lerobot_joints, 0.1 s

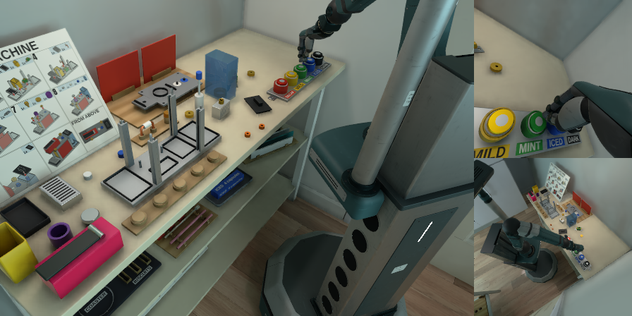R joints -1 6 128 9 0, 529 20 914, 0 0 -100, 100 1 0, 0, tips 16 48 122, 25 49 125, 6 47 124. Torso joints 524. Base. Camera -496 670 1471, 69 -29 -66, -33 -94 7
{"j1.pos": -0.6, "j2.pos": 6.3, "j3.pos": 127.7, "j4.pos": 8.9, "j5.pos": 0.2, "grip.pos": 0, "thumb_x.pos": 15.7, "thumb_y.pos": 47.9, "thumb_z.pos": 121.8, "index_x.pos": 24.7, "index_y.pos": 48.8, "index_z.pos": 124.8, "middle_x.pos": 6.1, "middle_y.pos": 47.2, "middle_z.pos": 123.6, "t1.pos": 524.2, "forward.pos": 0.0, "left.pos": 0.0, "turn_left.pos": 0.0}

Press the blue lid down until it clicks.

{"j1.pos": 3.3, "j2.pos": 9.4, "j3.pos": 123.6, "j4.pos": 10.0, "j5.pos": 0.1, "grip.pos": 0, "thumb_x.pos": 18.7, "thumb_y.pos": 71.4, "thumb_z.pos": 108.3, "index_x.pos": 19.6, "index_y.pos": 35.7, "index_z.pos": 118.3, "middle_x.pos": 4.1, "middle_y.pos": 36.2, "middle_z.pos": 116.6, "t1.pos": 524.5, "forward.pos": 0.0, "left.pos": 0.0, "turn_left.pos": 0.0}
